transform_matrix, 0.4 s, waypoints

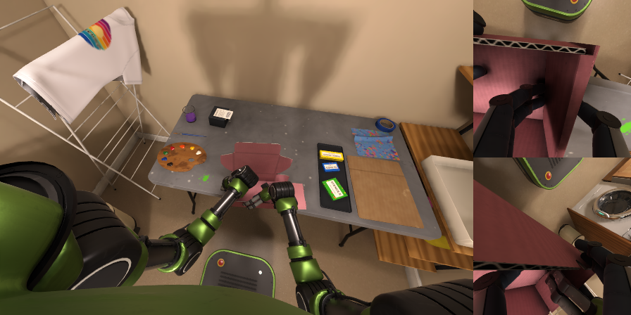R 421 6 794, -18 61 -78, -78 39 49, 64, tips 0 -34 143, 12 42 146, -12 52 146. L 457 107 783, 15 -3 -99, -14 99 -5, 25, tips 0 24 145, 12 -18 145, -12 -17 145. Base. Camera 98 15 1650, 54 12 -83, 21 -98 0
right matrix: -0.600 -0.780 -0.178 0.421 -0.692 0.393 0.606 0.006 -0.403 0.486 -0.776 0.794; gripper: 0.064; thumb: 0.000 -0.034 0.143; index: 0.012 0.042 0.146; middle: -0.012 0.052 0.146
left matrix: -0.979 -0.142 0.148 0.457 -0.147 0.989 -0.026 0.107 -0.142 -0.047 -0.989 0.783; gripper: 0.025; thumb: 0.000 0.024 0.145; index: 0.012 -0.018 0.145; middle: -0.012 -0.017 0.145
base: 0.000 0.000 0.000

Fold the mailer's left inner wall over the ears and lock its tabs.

right matrix: -0.625 -0.754 -0.203 0.417 -0.685 0.404 0.606 0.006 -0.374 0.518 -0.769 0.782; gripper: 0.072; thumb: 0.000 -0.046 0.145; index: 0.012 0.043 0.146; middle: -0.012 0.043 0.147
left matrix: -0.979 -0.134 0.151 0.457 -0.143 0.988 -0.051 0.113 -0.142 -0.072 -0.987 0.782; gripper: 0.000; thumb: 0.000 -0.010 0.129; index: 0.012 0.006 0.137; middle: -0.012 0.003 0.138
